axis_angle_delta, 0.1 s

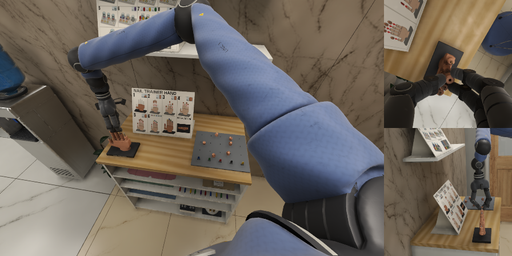R 832 68 193, -7 2 -100, -98 20 8, 4, tips 0 -15 176, 15 13 177, -15 11 178. Head -26 43. Camera 133 -39 745, 65 -31 -69, -43 -90 0

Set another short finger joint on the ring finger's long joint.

position: 0.0 0.0 -0.2; gripper: 0.0; thumb: 0.0 0.7 -0.3; index: 0.0 -0.5 -0.2; middle: 0.0 -0.4 -0.2
head: 0.1 0.0
